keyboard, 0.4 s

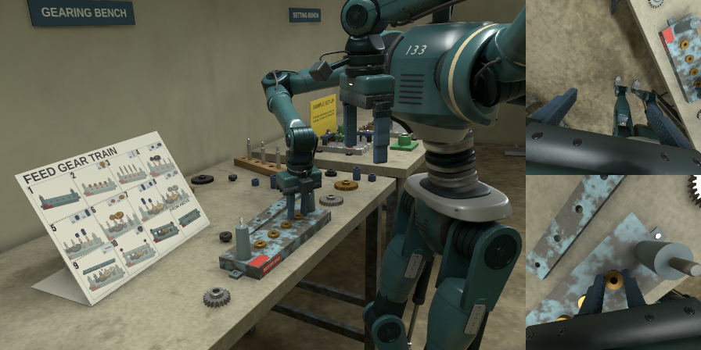R 64 446 1059, -7 99 14, 90 0 43, 29. L 160 185 706, 0 100 0, -19 0 98, 110. Base. Camera 492, -2 30 95, 100 6 0

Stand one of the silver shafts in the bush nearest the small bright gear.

R> r2 z14
